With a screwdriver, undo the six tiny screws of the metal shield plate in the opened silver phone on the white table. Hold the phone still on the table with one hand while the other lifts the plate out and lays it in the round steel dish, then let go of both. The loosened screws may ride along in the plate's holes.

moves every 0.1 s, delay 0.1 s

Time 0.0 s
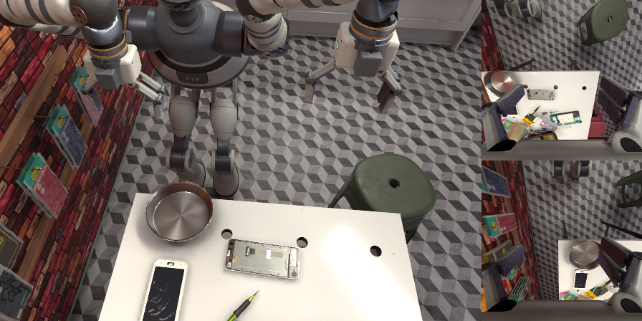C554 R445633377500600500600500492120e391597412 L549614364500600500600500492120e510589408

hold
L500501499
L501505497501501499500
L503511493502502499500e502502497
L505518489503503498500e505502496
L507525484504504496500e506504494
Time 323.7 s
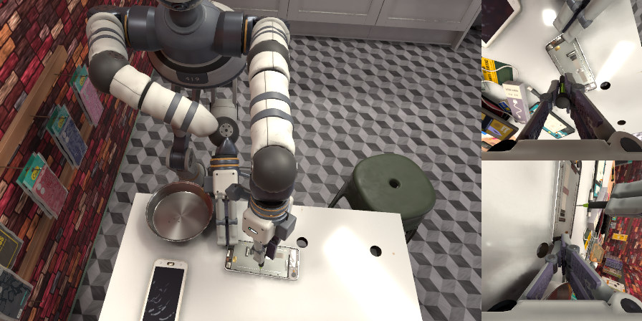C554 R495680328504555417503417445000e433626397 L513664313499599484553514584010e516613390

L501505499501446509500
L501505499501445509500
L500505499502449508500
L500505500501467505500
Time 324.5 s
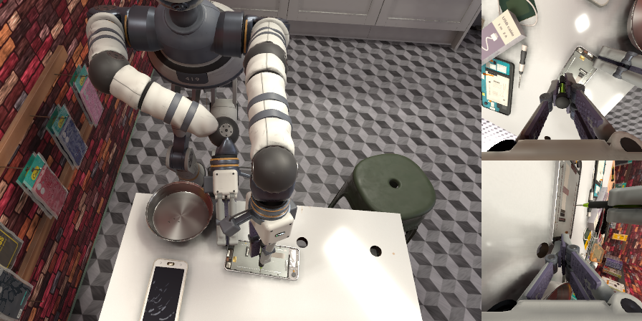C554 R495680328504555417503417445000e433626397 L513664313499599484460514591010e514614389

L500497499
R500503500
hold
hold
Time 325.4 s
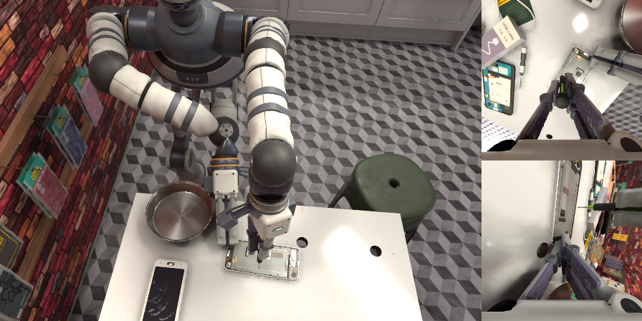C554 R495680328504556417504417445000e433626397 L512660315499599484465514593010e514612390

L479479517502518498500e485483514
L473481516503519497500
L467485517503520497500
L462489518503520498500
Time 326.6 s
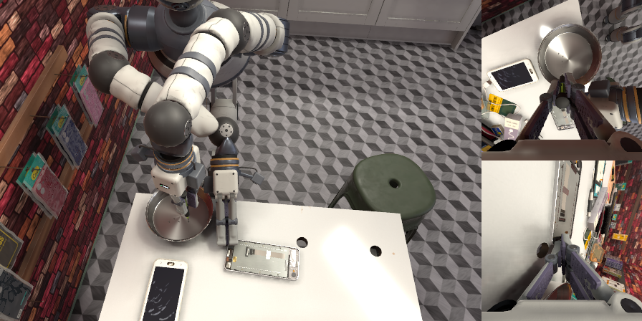C554 R495680328504555417503417445000e433626397 L473657336500600499541501591010e495603401

L494506501e499505498
L498503500e500501499
Le501499500
hold
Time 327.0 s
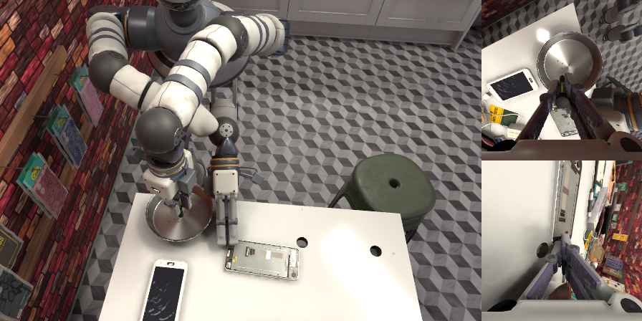C554 R495680328504556417504417444000e433626397 L470659337500600500545500590010e494606400

R500504500
L500501500
L500502500
L500503499
L500504499e504500499
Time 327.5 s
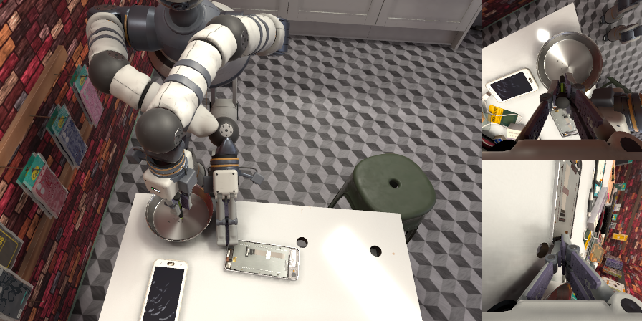C554 R495680328504555417503417445000e433626397 L470660337500600500544500590010e494606400

L501505500e505498499
R500503500 L501504500e504498499
L500503499e502500499
L500500499e500501500
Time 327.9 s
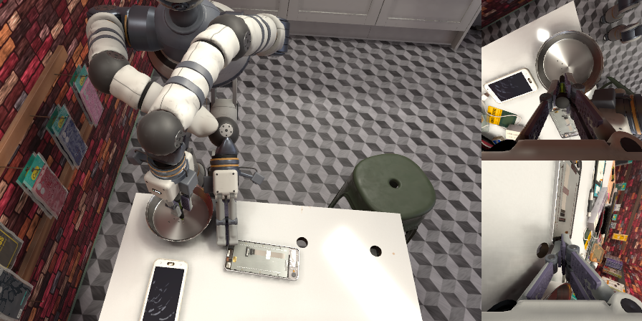C554 R495680328504556417504417445000e433626397 L470661337499600500544500590010e495606399

hold
hold
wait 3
L499501500
R500504500 L498501501
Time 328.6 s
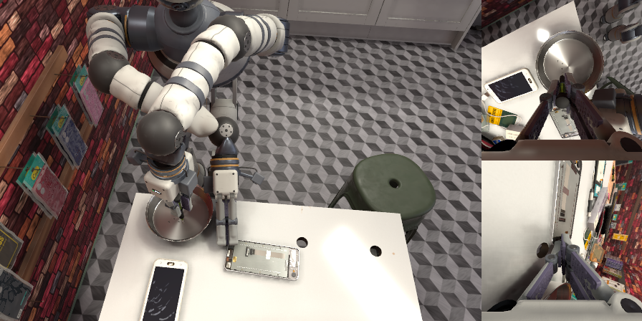C554 R495680328504556417504417444000e433626397 L470661337500600500544500590010e495606399

L497501501
L496501501e502501499
L496501501e503501498
L496499501e502500499
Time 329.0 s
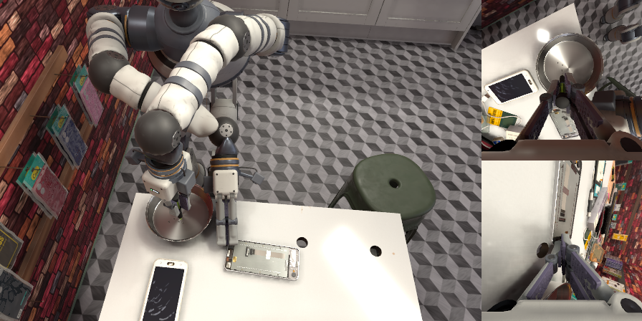C554 R495680328505555417504417445000e433626397 L469661337500600500544500590010e495606399

R500503500 L497496501e501500499
L498493500e500501499
L500495500e501500499
L500498500e501500499
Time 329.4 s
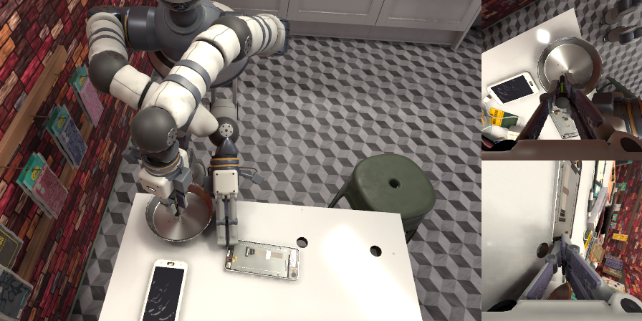C554 R495680328504556417504417445000e433626397 L468660337500600500544500590010e496606399

hold
hold
R500504500
L502497499499501500500
L506493497498504500500
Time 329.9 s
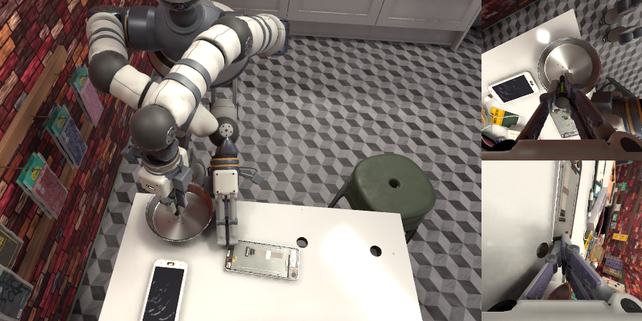C554 R495680328504556417504417445000e433626397 L468659338500600500544500590010e496606399

R500503500 L513488494497508501500
L522483491496513501500
R501504500 L531481486495516500500
L538485481494518499500
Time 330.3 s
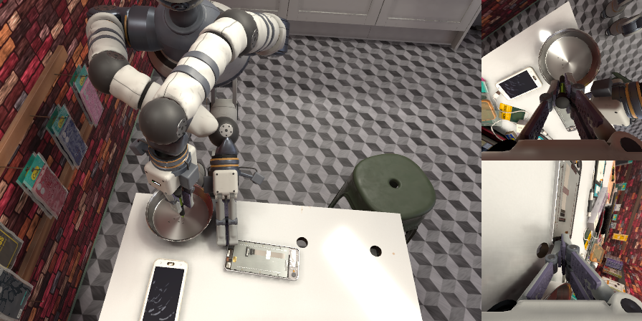C554 R495680328505556417504417445000e433626397 L473655336498600496554504584010e500602400

L543492476495518498500
R500503500 L547498474495519497500
L547502475495519497500
L545506478495518497500
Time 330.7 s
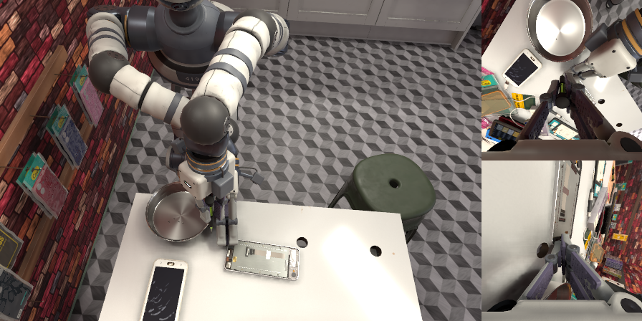C554 R495680328504556417504417445000e433626397 L490650327498599490574508567010e509602397

L542509482496516497500
L540512485496516497500
L537514487497515497500
L532515487498514497500
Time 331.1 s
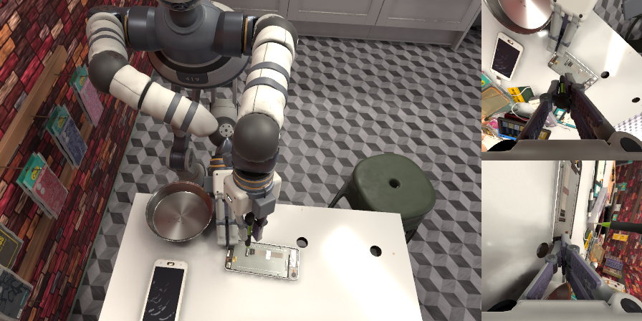C554 R495680328505556417504417444000e433626397 L508654319498599484588509546010e519604395

L527516488499512497500
L520516488499511497500
L514514490500508497500
L509511493500506498500
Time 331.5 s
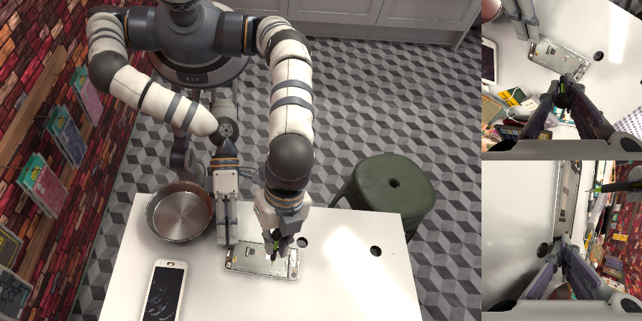C554 R495680328505556417504417444000e433626397 L520661314499599483596505527010e525611390

L505506496
L502502498
hold
hold
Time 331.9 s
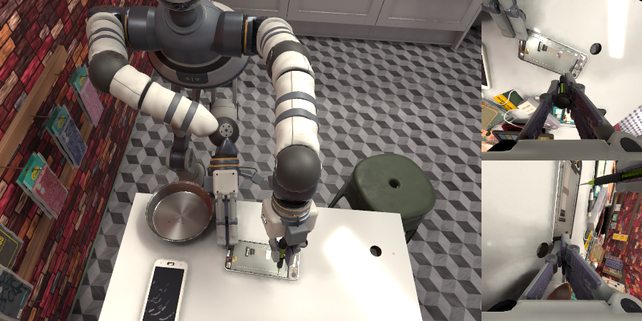C554 R495680328504556417504417444000e433626397 L522663313500599483597504524010e525613390

hold
L500501499500522496500
L500502499500544492500
L500502500500554491500
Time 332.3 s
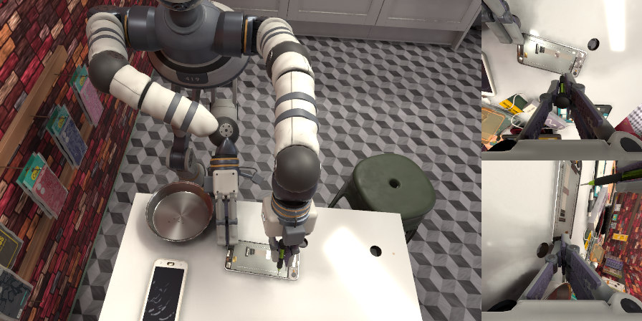C554 R495680328505556417504417444000e433626397 L522663312500599483600499494010e525613389

L500502500500554491500
L500501500500555490500
L501501500500555490500
L501500500500555490500
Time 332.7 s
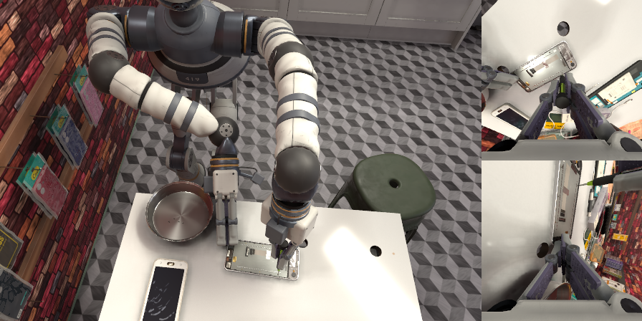C554 R495680328505556417504417444000e433626397 L522664313500599483573488433010e526613389

L501500500500554491500
L501500500500555491500
L501500500500555491500
L500501499500555490500
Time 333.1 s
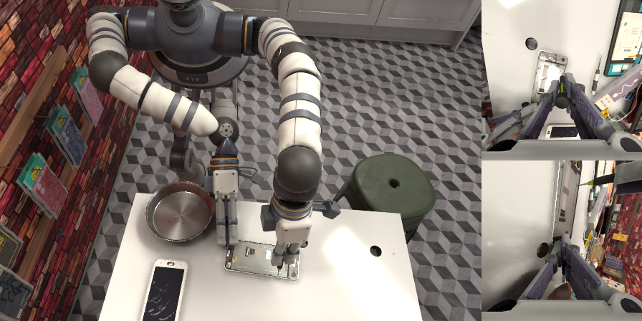C554 R495680328504556417504417444000e433626397 L523663313500599483503483402010e528613390

L500501499500555490500
L501501499500555490500
L501500499500555491500
L500500499500555491500
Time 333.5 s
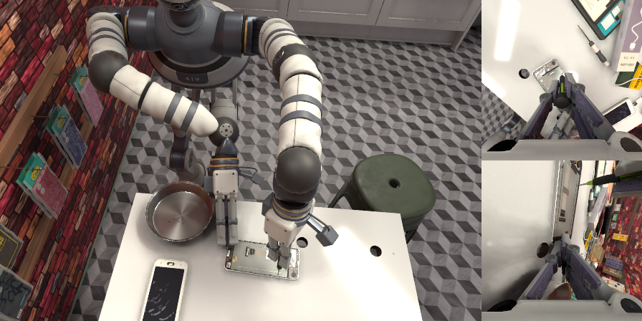C554 R495680328504556417504417444000e433626397 L523664313500599483431488429010e529614389

L500501499500552491500
L500502499500533494500
L500503499500513498500
L500503499
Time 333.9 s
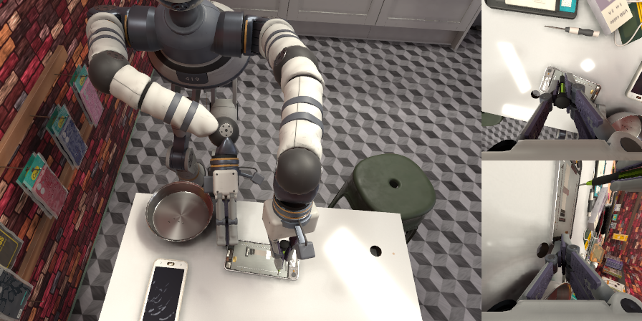C554 R495680328504556417504417444000e433626397 L523664312500599483402497479010e529615389

L500504500
R501504500
hold
L500504499
